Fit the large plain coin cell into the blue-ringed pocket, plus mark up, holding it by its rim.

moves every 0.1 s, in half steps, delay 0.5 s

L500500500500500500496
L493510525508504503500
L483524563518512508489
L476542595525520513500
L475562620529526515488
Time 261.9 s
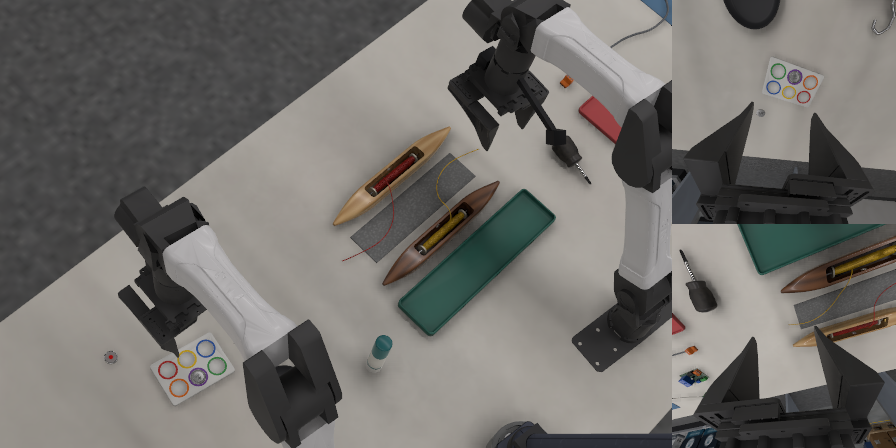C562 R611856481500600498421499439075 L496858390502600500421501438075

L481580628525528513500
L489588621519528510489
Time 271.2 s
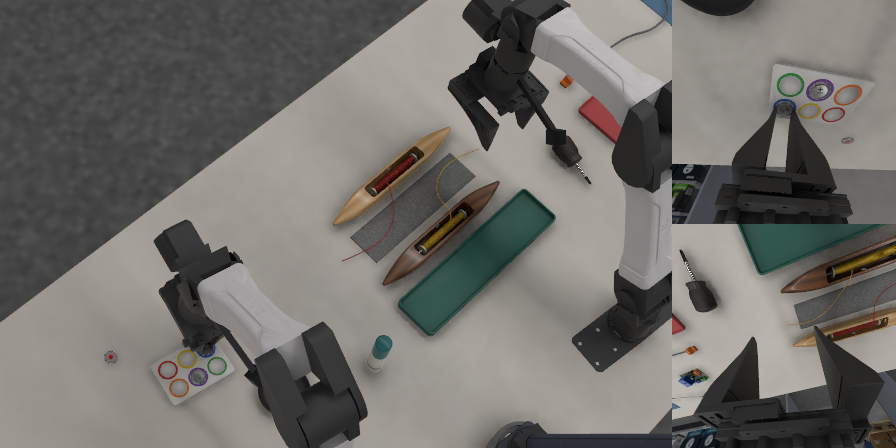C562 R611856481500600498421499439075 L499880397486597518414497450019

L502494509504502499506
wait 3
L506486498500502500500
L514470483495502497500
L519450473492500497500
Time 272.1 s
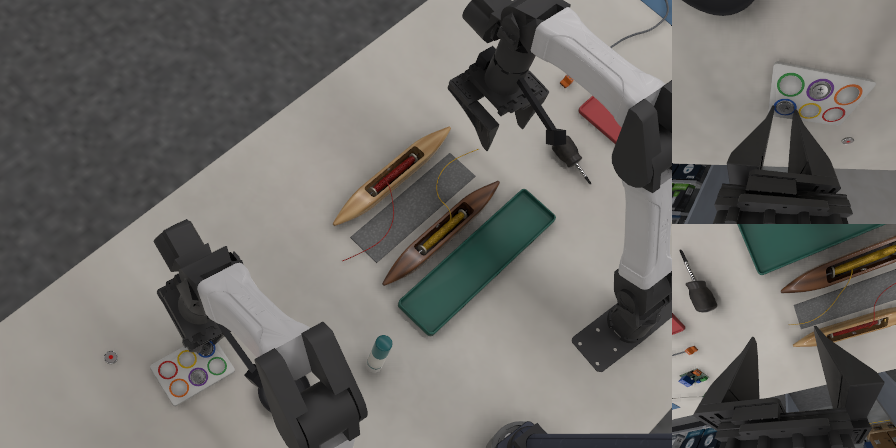C562 R611856481500600498421499439075 L499880397486597518414497450025

L505384493512500508500
L502384499518500511540
L505396496518502511520
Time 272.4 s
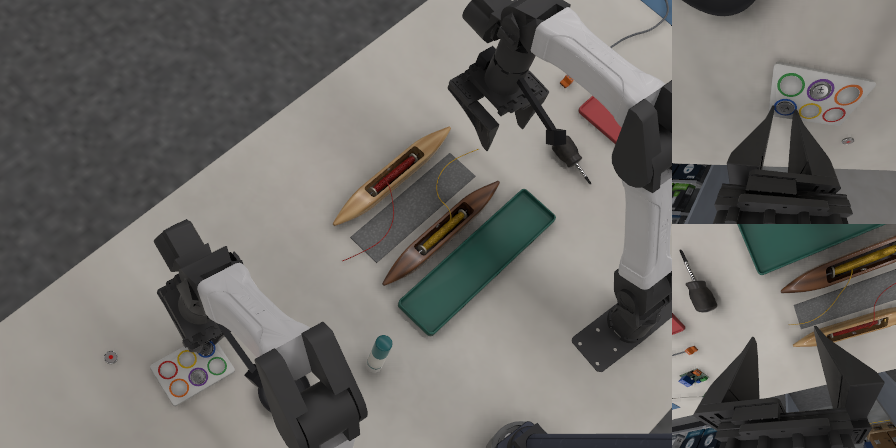C562 R611856481500600498421499439075 L499880396487597518413497450025

L505416496514502509510
L505438496512502508500
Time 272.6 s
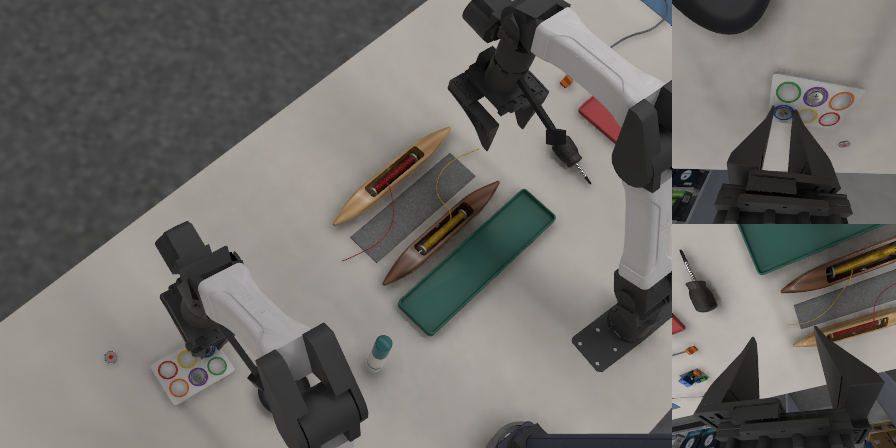C562 R611856481500600498421499439075 L501877393489598514413497450025

L502456499
hold
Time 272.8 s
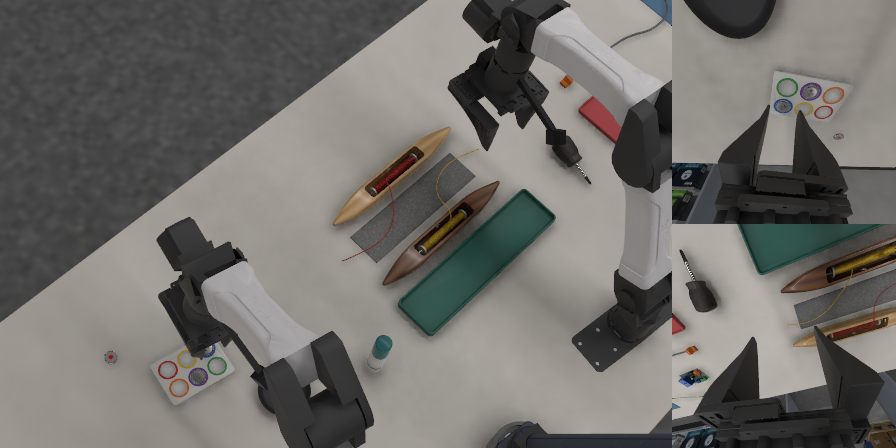C562 R611856481500600498421499439075 L501870393487598516414497450057

hold
L500478503
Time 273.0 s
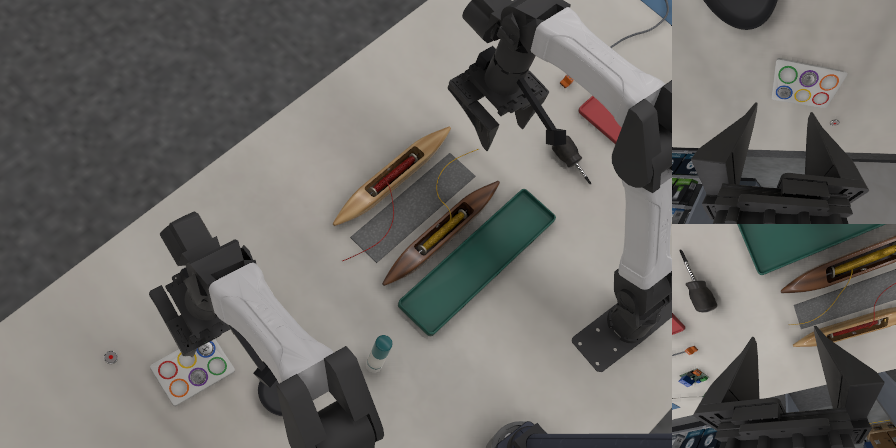C562 R611856481500600498421499439075 L501865393485597520414497450066

hold
hold
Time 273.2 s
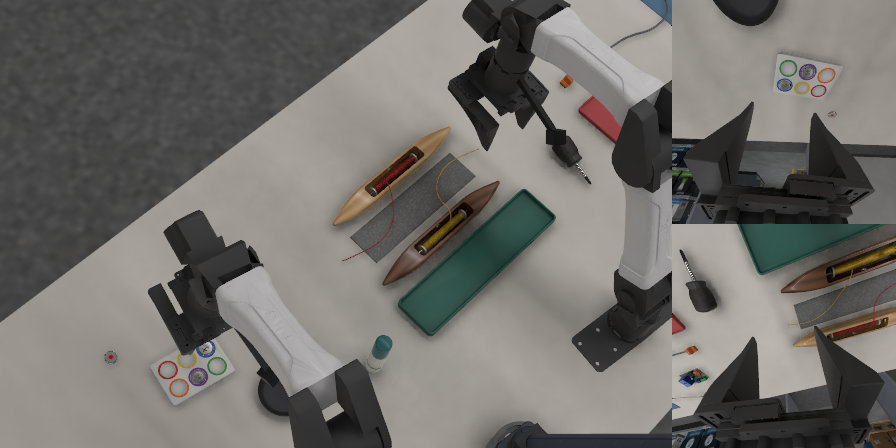C562 R611856481500600498421499439075 L502860392483596523414497450075

hold
hold
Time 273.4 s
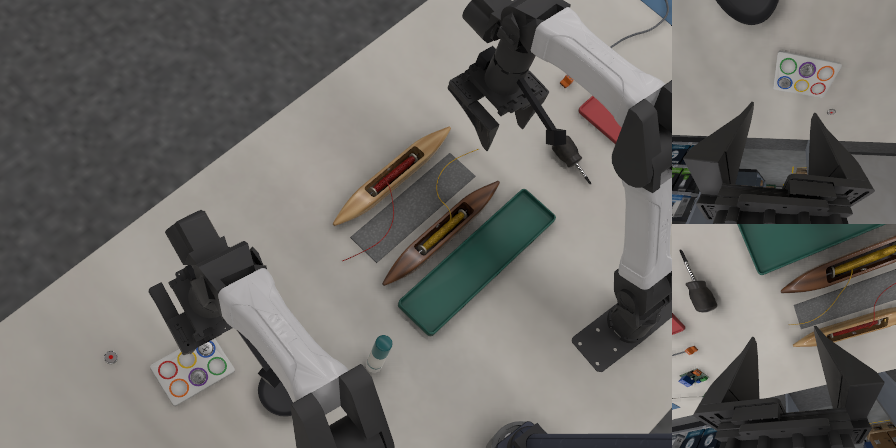C562 R611856481500600498421499439075 L502859392483596523414497450075

hold
hold
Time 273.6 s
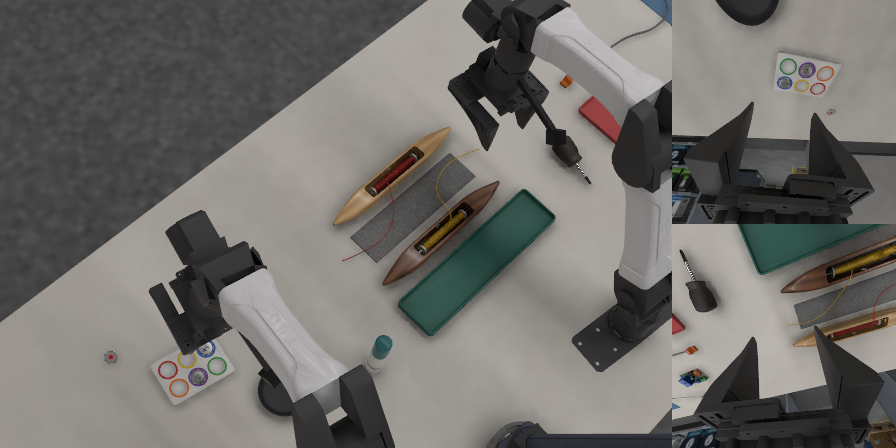C562 R611856481500600498421499439075 L502859392483596523414497450075

hold
hold
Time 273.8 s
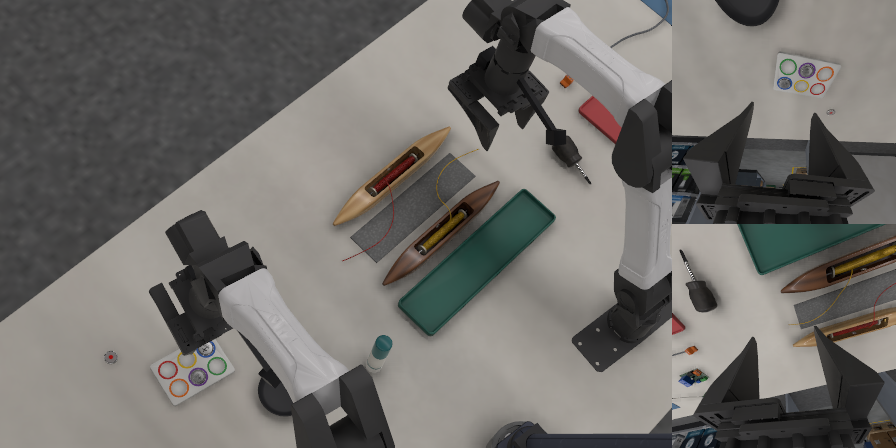C562 R611856481500600498421499439075 L502859392483596523414497450075

hold
hold
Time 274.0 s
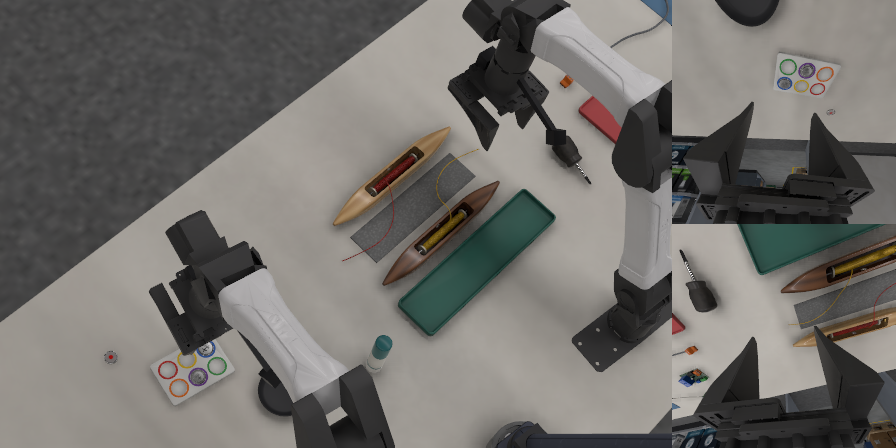C562 R611856481500600498421499439075 L502859392483596523414497450075

hold
hold
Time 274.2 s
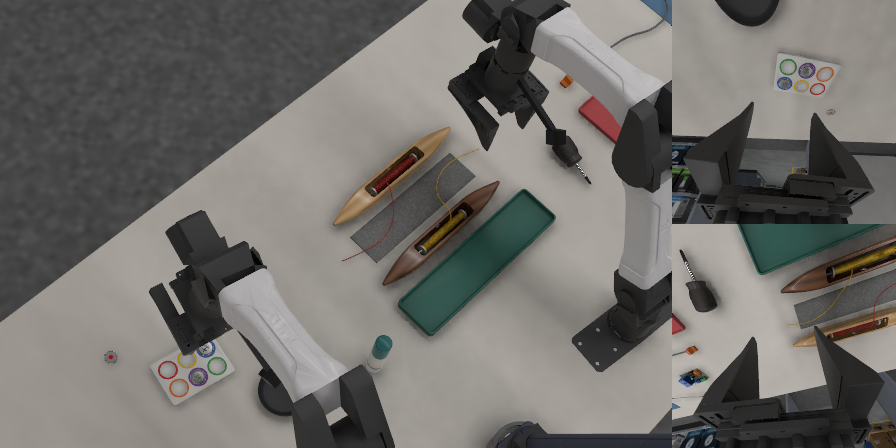C562 R611856481500600498421499439075 L502859392483596523414497450075

done
